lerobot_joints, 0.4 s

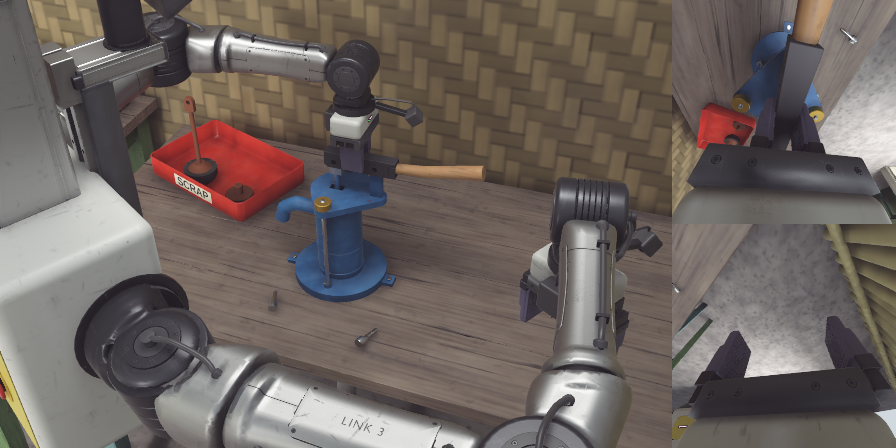R joints 104 70 -93 109 98 -98 39, 461 -401 357, 0 0 -100, 0 -100 0, 94. L joints 92 31 -94 87 92 -88 -4, 585 151 267, 0 0 -100, -87 -50 0, 22. Torso joints 306. Base. Camera -169 -809 1083, 47 63 -62, 79 -62 -4
{"right_j1.pos": 104.1, "right_j2.pos": 70.5, "right_j3.pos": -93.2, "right_j4.pos": 108.7, "right_j5.pos": 97.7, "right_j6.pos": -98.1, "right_j7.pos": 38.6, "right_grip.pos": 100, "left_j1.pos": 91.8, "left_j2.pos": 31.2, "left_j3.pos": -93.6, "left_j4.pos": 86.8, "left_j5.pos": 91.8, "left_j6.pos": -87.7, "left_j7.pos": -4.4, "left_grip.pos": 23, "t1.pos": 306.1, "forward.pos": 0.0, "left.pos": 0.0, "turn_left.pos": 0.0}

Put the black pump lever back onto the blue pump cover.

{"right_j1.pos": 104.1, "right_j2.pos": 70.5, "right_j3.pos": -93.2, "right_j4.pos": 108.7, "right_j5.pos": 97.7, "right_j6.pos": -98.1, "right_j7.pos": 38.5, "right_grip.pos": 100, "left_j1.pos": 91.0, "left_j2.pos": 31.2, "left_j3.pos": -93.7, "left_j4.pos": 86.9, "left_j5.pos": 91.2, "left_j6.pos": -86.9, "left_j7.pos": -4.4, "left_grip.pos": 40, "t1.pos": 306.2, "forward.pos": -0.1, "left.pos": 0.0, "turn_left.pos": 0.0}
